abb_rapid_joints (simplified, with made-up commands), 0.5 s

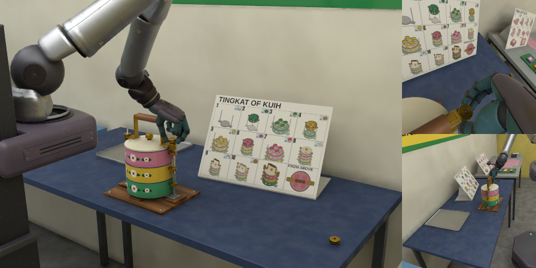R joints 42 55 53 128 61 -61 -30, 472 -34 209, 14 12 -98, 61 -80 -1, 21, tips 14 28 125, 23 64 125, 6 63 125, -9 41 58, -21 40 52. Torso joints 835. Base. Camera -583 -958 659, 76 58 -30, 61 -79 -1
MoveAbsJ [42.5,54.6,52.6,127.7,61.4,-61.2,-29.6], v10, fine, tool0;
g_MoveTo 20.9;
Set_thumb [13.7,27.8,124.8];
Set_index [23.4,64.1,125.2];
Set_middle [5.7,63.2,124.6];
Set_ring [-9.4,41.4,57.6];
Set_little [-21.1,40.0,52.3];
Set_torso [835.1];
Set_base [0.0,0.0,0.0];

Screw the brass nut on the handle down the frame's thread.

MoveAbsJ [38.1,56.8,54.1,124.1,71.1,-70.0,-23.2], v40, fine, tool0;
g_MoveTo 5.9;
Set_thumb [18.0,41.5,121.7];
Set_index [22.8,60.2,124.6];
Set_middle [5.5,59.7,123.3];
Set_ring [-10.5,42.3,55.8];
Set_little [-21.1,41.0,51.4];
Set_base [0.1,-0.1,0.0];
